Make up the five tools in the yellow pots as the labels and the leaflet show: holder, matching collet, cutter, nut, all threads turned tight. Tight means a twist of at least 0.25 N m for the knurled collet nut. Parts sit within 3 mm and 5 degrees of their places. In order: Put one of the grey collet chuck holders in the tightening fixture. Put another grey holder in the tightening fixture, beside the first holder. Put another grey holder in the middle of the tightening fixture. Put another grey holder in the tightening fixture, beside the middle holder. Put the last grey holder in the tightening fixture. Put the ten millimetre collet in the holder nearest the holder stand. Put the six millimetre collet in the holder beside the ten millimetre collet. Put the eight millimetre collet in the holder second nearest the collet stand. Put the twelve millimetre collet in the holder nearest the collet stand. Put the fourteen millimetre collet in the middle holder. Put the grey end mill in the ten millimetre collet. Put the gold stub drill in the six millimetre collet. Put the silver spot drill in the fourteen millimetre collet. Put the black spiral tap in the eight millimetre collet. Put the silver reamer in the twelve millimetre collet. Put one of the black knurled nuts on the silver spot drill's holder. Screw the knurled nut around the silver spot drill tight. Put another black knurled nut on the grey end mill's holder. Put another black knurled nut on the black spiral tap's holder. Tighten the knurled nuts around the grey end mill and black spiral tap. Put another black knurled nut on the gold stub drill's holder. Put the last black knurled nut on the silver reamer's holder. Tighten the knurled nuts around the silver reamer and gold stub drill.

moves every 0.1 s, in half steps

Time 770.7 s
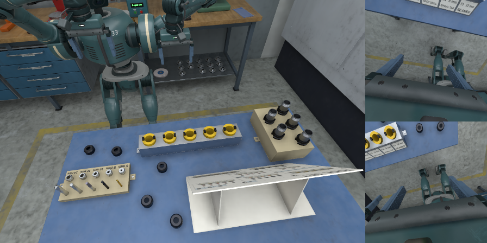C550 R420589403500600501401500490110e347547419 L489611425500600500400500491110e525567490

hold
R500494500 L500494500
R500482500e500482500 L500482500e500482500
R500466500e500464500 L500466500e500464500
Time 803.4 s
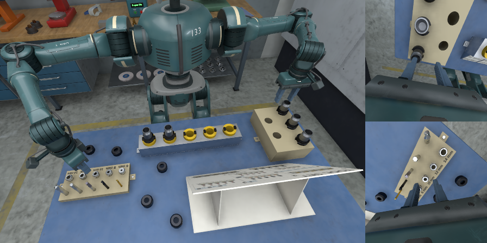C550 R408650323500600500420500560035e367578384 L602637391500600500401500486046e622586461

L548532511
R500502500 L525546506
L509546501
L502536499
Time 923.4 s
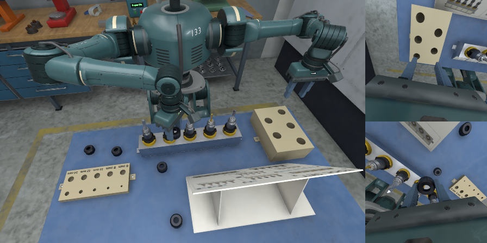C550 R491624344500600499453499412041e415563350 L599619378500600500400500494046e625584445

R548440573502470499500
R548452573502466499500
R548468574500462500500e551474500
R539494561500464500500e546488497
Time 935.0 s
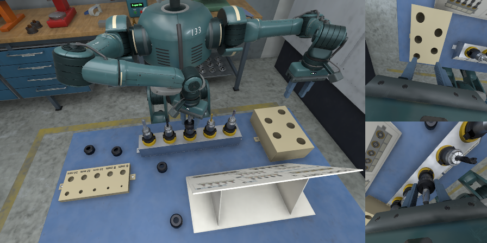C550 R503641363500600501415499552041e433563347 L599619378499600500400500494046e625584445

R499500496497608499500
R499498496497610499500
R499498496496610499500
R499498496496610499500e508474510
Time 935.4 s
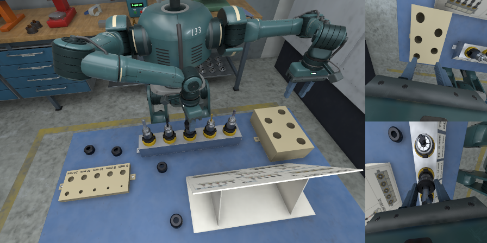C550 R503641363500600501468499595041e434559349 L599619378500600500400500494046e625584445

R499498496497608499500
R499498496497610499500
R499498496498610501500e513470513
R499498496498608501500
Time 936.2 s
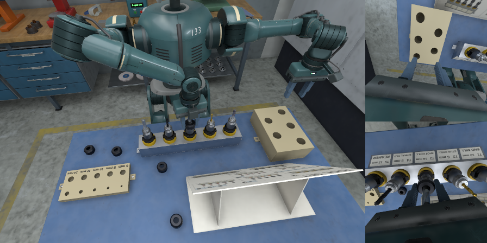C550 R503641363500600501598499519041e437549353 L599619378500600500400500494046e625584445

R499498498496608501500e520462523
R499498498498608501500
R499496498498608501500
R501496497498606501500
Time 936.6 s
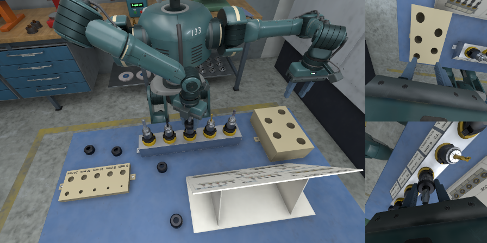C550 R503641363500600500582500443041e441543357 L599619378500600500400500494046e625584445

R501496497498604501500
R501496497497572499500
R501496497497530499500
hold
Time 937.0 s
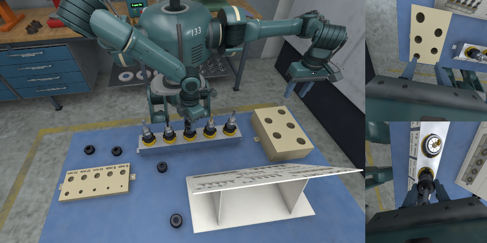C550 R503641363500600500551500414041e444539361 L599619378500600500400500494046e625584445

hold
R501496497498500501510
R501496497498500501509
hold
hold
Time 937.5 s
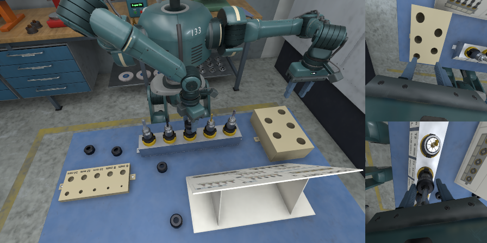C550 R503641362500600500551500414050e444538361 L599619378500600500400500494046e625584445

R500500500500482500500
R500500500500442500500
R500502500501408502500
R500502500501396502500
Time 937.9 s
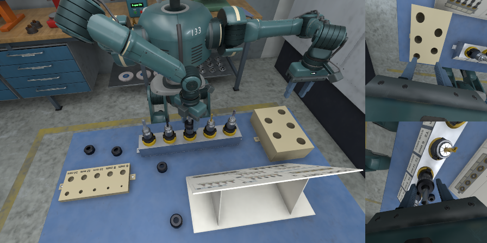C550 R503641362500600500580500439050e442541358 L599619378500600500400500494046e625584445

R500500500501392502500
R500500500500392500500
R500500500500392500500
R498500501501394502500e489522487
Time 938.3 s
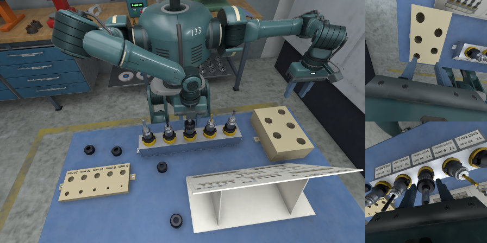C550 R503641362500600500599500515050e438548354 L599619378500600500400500494046e625584445

R500500500501392502500
R500500500500394500500
R500502500500394500500
R500500500501392502500
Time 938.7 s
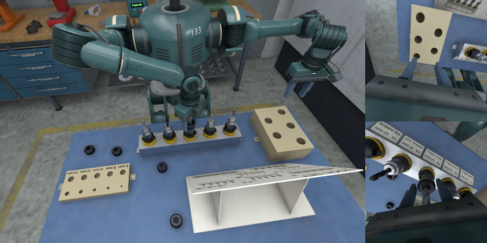C550 R503641363500600500558500582050e435554351 L599619378500600500400500494046e625584445

R500500500501394502500e493518492
R500500500501394502500
R500500500500392500500
R500500500500392500500
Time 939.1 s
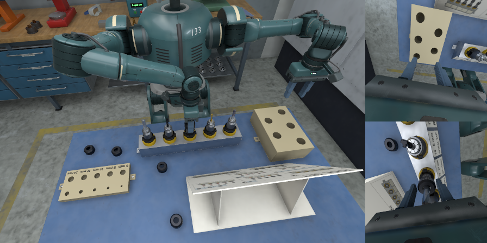C550 R503641363500600500482500598050e434558349 L599619378500600500400500494046e625584445

R500502500501392502500e498516494
R500500500501392502500
R500500500501392502500
R500500500501394502500
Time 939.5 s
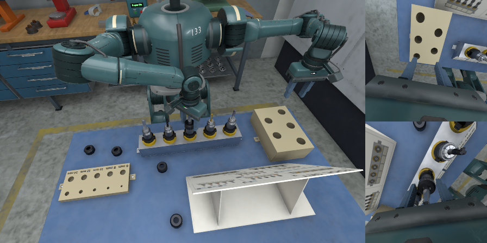C550 R503641363500600500417500556050e433562348 L599619378500600500400500494046e625584445

R500500500500392500500e497512497
R500500500500392500500
R500500500501392502500
R500500500501392502500
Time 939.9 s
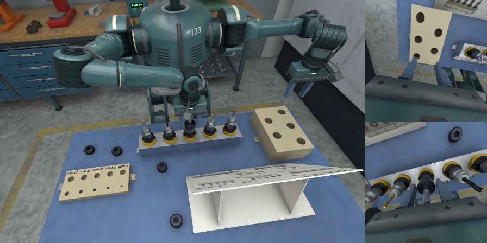C550 R503641363500600500402500479050e432565347 L599619378500600500400500494046e625584445

R500502500501392502500
R500500500501392502500e499508498
R500500500501394502500
R500500500500392500500
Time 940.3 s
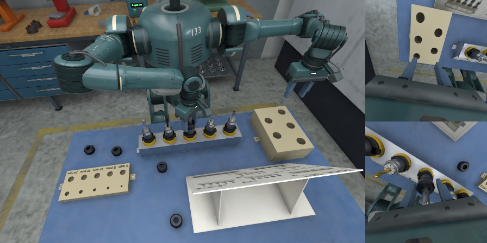C550 R503641363500600500447500415050e432568346 L599619378500600500400500494046e625584445

R500500500500408500500
R500500500500448500500
hold
hold
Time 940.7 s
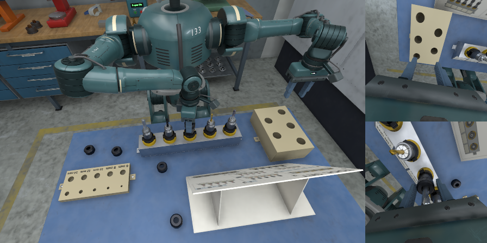C550 R503641363500600500487500401050e431570346 L599619378500600500400500494046e625584445

R500500500500500500480
hold
hold
hold
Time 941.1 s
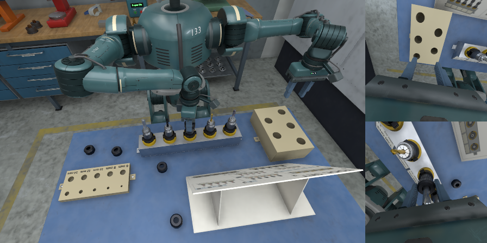C550 R503641363500600500487500401042e431570346 L599619378500600500400500494046e625584445

R499500496500504500500
R499500498500538500500
R499500498498580501500e505486503
R499500498498604501500
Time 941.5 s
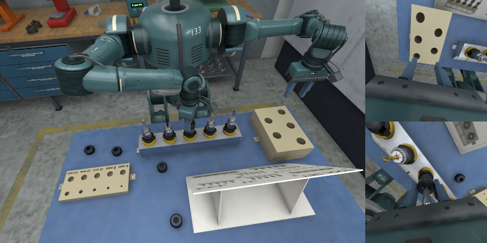C550 R503641363500600500460500408041e431569346 L599619378500600500400500494046e625584445

R499500498500608500500
R499500496499608498500e501486504
R499500498499608498500
R499500498499608498500
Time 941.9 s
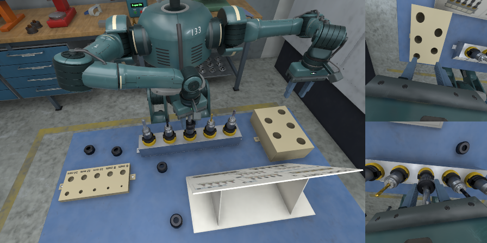C550 R503641363500600500406500465041e432566347 L599619378500600500400500494046e625584445

R499500498497608499500e504482505
R501500497497608499500
R501500497499608498500
R501500497499610498500e504480505
